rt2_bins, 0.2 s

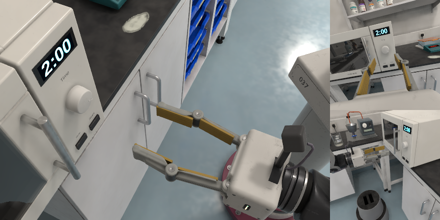R 593 87 1077, 71 -70 0, -70 -71 0, 65. Camera 659 296 1472, -19 -51 -84, -94 34 1

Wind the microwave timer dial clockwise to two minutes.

1 128 128 128 128 128 128 139
